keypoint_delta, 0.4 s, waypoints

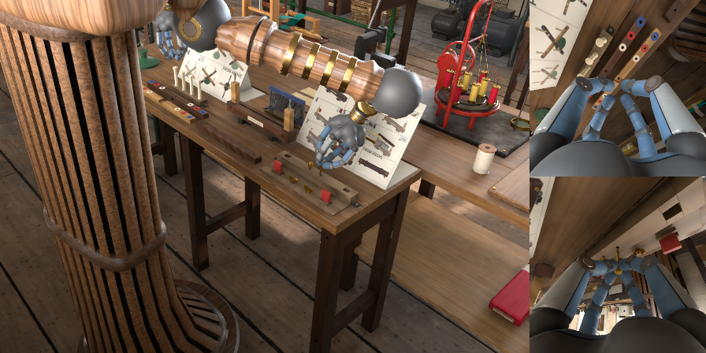R 203 867 1342, -49 87 3, -65 -35 -67, 10, tips 0 -14 177, 16 1 177, 1 15 178, -14 -1 177. L -352 728 1905, 0 100 0, 55 0 -83, 23, tips 0 22 179, 21 0 178, 0 -21 178, -21 0 178. Base. Camera 1821, 1 57 82, 100 -1 0

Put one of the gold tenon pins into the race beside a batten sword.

R461457510526509500538522510t500528480i461499469m499460468r538502470 L500500500502500496497500504t500500500i500500500m500500500r500500500 B500500500
